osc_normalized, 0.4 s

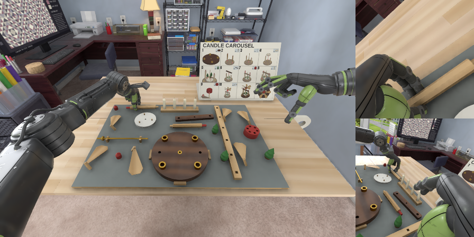R 471 -282 231, -2 55 -84, 71 59 37, 96, tips 15 -12 123, 24 105 124, 6 106 125, -10 40 66, -21 39 60. L 731 211 27, 1 0 -100, -100 0 -1, 15, tips 15 -27 125, 24 -58 125, 6 -57 125, -10 -40 61, -21 -40 55. Base. Head 0 42. Camera 106 -2 502, 74 0 -67, 0 -100 0

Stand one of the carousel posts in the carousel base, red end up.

[0.004, 0.001, -0.001, 0.000, 0.000, 0.000, -1.00, 0.000, 0.000, 0.000, 0.000, 0.000, 0.000, 0.000, 0.000, 0.000, 0.000, 0.000, 0.000, 0.000, 0.000, 0.000, -0.003, 0.018, 0.178, 0.015, -0.019, -0.028, 0.99, 0.000, 0.000, 0.000, 0.000, 0.000, 0.000, 0.000, 0.000, 0.000, 0.001, -0.006, -0.019, -0.004, 0.001, -0.010, 0.000, 0.000, 0.000, 0.000, 0.000]
